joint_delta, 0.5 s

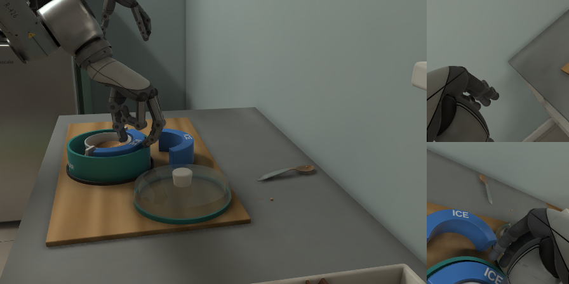R joints 124 52 -116 128 73 -69 125, 600 -108 839, 0 0 -100, 92 -39 0, 34, tips 14 25 134, 26 75 136, 6 76 136, -11 44 70. L joints 59 98 -31 129 87 -78 52, 540 389 956, 0 0 -100, -100 0 0, 104, tips 9 10 133, 25 -112 135, 6 -113 135, -11 -113 131. Torso joints 460. Base. Camera 657 -864 1118, 11 93 -36, 99 -11 2

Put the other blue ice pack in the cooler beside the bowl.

R505504502494504509476500t500500500i500500500m500500500r500499501 B500500500
